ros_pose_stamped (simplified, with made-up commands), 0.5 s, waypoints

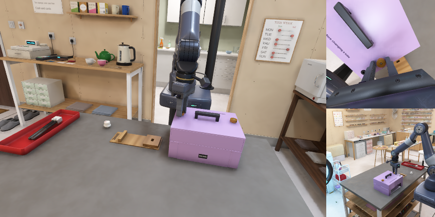R 448 43 1009, -1 0 -100, 95 -32 0, 32. Base. Camera 1094 84 1290, -91 -16 -39, -20 98 6
pose: {position: {x: 0.4476, y: 0.0433, z: 1.0085}, orientation: {x: -0.811, y: -0.585, z: 0.003, w: 0.000}}
gripper: {position: 0.0316}
base: {forward: 0.0000, left: 0.0000, turn_left: 0.000}

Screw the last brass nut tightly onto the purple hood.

pose: {position: {x: 0.4482, y: 0.0429, z: 1.0090}, orientation: {x: -0.349, y: -0.937, z: 0.004, w: 0.002}}
base: {forward: 0.0001, left: 0.0000, turn_left: 0.000}
